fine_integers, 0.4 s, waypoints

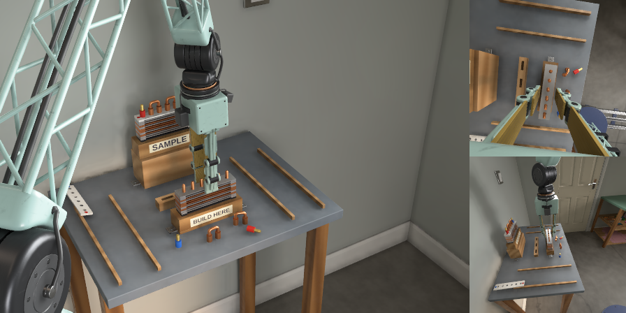R 553 -544 924, -1 -2 -100, -100 0 1, 42. Base. Camera -597 18 1795, 74 -41 -53, -49 -87 -1
55334,-54413,92429,22044,-22138,89,4233,0,0,0

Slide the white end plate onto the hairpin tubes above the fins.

55494,-54334,93641,21909,-22170,73,4406,-15,0,0
